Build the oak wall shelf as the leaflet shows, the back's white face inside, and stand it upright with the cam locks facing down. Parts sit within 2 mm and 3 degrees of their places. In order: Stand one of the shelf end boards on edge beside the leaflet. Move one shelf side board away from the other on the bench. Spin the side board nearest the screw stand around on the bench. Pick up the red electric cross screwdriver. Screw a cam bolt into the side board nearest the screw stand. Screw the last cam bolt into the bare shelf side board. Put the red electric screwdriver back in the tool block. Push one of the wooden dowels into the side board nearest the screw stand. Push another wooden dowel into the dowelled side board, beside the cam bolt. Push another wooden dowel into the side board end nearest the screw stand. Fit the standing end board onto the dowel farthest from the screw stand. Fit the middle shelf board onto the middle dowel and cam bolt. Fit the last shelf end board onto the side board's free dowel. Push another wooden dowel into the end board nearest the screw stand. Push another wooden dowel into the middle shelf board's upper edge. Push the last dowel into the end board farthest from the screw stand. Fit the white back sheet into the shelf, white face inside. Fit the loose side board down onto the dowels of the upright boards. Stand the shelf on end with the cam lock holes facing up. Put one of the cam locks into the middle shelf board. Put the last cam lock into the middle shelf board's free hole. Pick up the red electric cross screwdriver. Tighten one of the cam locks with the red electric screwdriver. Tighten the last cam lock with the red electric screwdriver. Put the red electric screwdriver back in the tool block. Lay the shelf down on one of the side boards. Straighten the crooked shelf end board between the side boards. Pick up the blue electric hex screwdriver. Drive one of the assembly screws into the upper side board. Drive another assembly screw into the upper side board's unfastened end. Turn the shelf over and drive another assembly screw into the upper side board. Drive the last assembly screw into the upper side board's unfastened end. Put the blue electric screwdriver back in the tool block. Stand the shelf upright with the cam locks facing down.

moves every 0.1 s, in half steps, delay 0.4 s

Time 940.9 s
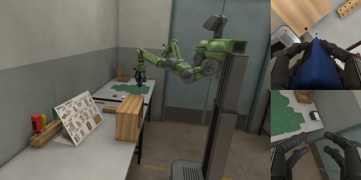C517 R594551797474557578548438562035t519475646i518526647m482525647r482475646e628571698 L519598637501600498435502576019t524516644i518481645m482486644r482516644e575549587

Li495546471m496543461r495457472
Li495546471m496543461r495457472
Li495546471m496543461r495457472
Li495546471m496543461r495457472
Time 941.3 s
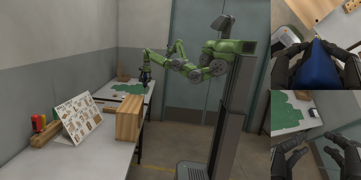C517 R604551795474557578548438562035t519475646i518526647m482525647r482475646e637571696 L529598634501600498435502576019t524516644i518481645m482486644r482516644e584549585

Li495546471m496543461r495457472
Li495546471m496543461r495457472
Li495546471m496543461r495457472
Li495546471m496543461r495457472
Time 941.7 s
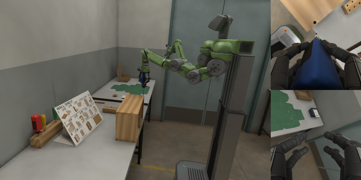C517 R601552795474558578547437562035t519475646i518526647m482525647r482475646e637571696 L526599635501600498435502576019t524516644i518481645m482487644r482516644e584549585

L500494497i495546471m496543461r495457472
R505496496 L504474499500498500500i495546471m496543461r495457472e497488505
L507452502i495546471m496543461r495457472e493478511
L505446503500498500500i495546471m496543461r495457472e492476512
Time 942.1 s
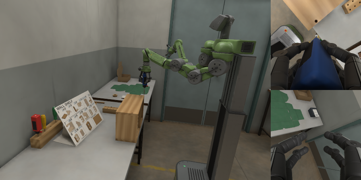C517 R603551795474557578547438562035t519475646i518526647m482525647r482475646e637571696 L528599635501600498435502576019t524516644i518481645m482486644r482516644e584549585

L503452500500498500500i495546471m496543461r495457472e490478510
L497450493500500500500i495546471m496543461r495457472e489476506
L493442485500502500500i495546471m496543461r495457472
L494448479500506500500i495546471m496543461r495457472
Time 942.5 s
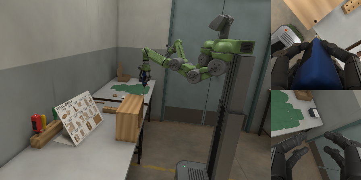C517 R602552795474557578547437562035t519475646i518526647m482525647r482475646e637571696 L527594635501600498434502575019t524516644i518481645m482486644r482516644e584547586

L494462474502510499500i495546471m496543461r495457472
L489472465503514500500i495546471m496543461r495457472
L484476459503516500500i495546471m496543461r495457472
L489486470502512499500i495546471m496543461r495457472
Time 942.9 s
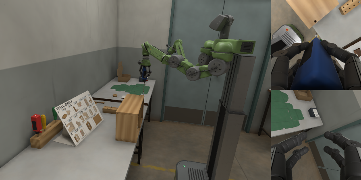C517 R602552795474557578547438562035t519475646i518526647m482525647r482475646e637571696 L526584635501600498434502575019t524516644i518481645m482486644r482516644e582541587

L496492485500504500500i495546471m496543461r495457472
Li495546471m496543461r495457472
L506496498i495546471m496543461r495457472
Li495546471m496543461r495457472
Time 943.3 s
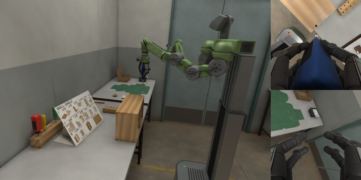C517 R603551795474557578547438562035t519475646i518526647m482525647r482475646e637571696 L523577629501600500442501581019t524516644i518481645m482486644r482516644e581538583

Li495546471m496543461r495457472
Li495546471m496543461r495457472
Li495546471m496543461r495457472
Li495546471m496543461r495457472
